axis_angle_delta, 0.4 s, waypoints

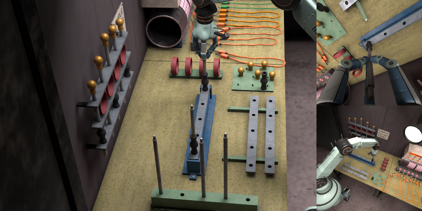R 513 -328 224, 3 1 -100, 87 50 3, 5, tips 0 -9 145, 9 6 146, -10 6 146. Base. Camera 322 1302 1319, 18 -76 -63, -98 -17 -8

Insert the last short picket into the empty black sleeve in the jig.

position: 0.0 0.1 -2.0; rotation: -0.58 -0.81 -0.07 0.1; gripper: 2.2; thumb: -0.1 2.0 -1.3; index: -3.0 -1.6 -2.5; middle: 3.1 -1.4 -2.4
base: 0.0 0.0 0.0
